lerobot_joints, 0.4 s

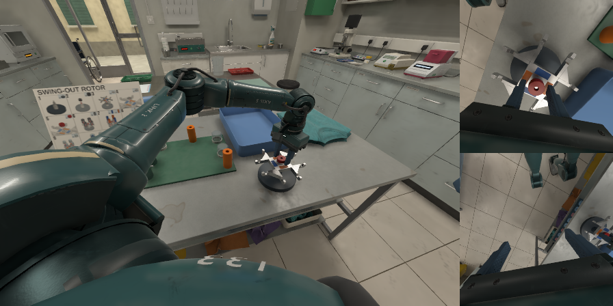R joints 137 46 -106 109 -54 98 -119, 370 -190 332, 0 0 -100, 0 100 0, 110. L joints 97 25 -104 76 -81 81 -152, 545 128 110, 1 1 -100, 38 92 1, 42. Torso joints 312. Base. Head 35 41. Camera 98 48 489, 62 43 -66, 57 -82 0
{"right_j1.pos": 136.5, "right_j2.pos": 46.3, "right_j3.pos": -106.1, "right_j4.pos": 109.1, "right_j5.pos": -54.5, "right_j6.pos": 97.6, "right_j7.pos": -119.5, "right_grip.pos": 100, "left_j1.pos": 97.4, "left_j2.pos": 24.9, "left_j3.pos": -103.9, "left_j4.pos": 76.5, "left_j5.pos": -81.4, "left_j6.pos": 81.4, "left_j7.pos": -152.5, "left_grip.pos": 38, "t1.pos": 312.4, "forward.pos": 0.0, "left.pos": 0.0, "turn_left.pos": 0.0, "pan.pos": 35.0, "tilt.pos": 40.9}

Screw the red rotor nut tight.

{"right_j1.pos": 136.5, "right_j2.pos": 46.3, "right_j3.pos": -106.1, "right_j4.pos": 109.1, "right_j5.pos": -54.5, "right_j6.pos": 97.6, "right_j7.pos": -119.4, "right_grip.pos": 100, "left_j1.pos": 97.9, "left_j2.pos": 24.7, "left_j3.pos": -104.8, "left_j4.pos": 76.3, "left_j5.pos": -80.6, "left_j6.pos": 80.8, "left_j7.pos": -104.9, "left_grip.pos": 38, "t1.pos": 312.7, "forward.pos": 0.1, "left.pos": 0.0, "turn_left.pos": 0.0, "pan.pos": 34.9, "tilt.pos": 40.9}
